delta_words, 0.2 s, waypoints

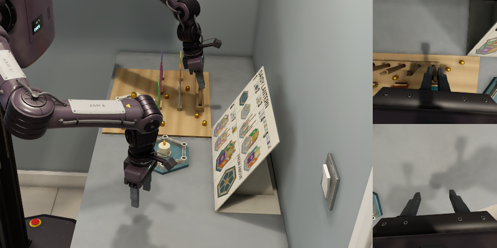R -80 1028 1148, -1 100 0, -37 0 -93, 64. L 99 1005 1725, 26 96 -2, -6 0 -100, 11. Base. Camera 1123, 2 57 82, 100 -4 0

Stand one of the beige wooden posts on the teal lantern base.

R right 0 L left 8 up 23 near 23 cw 1 close 10
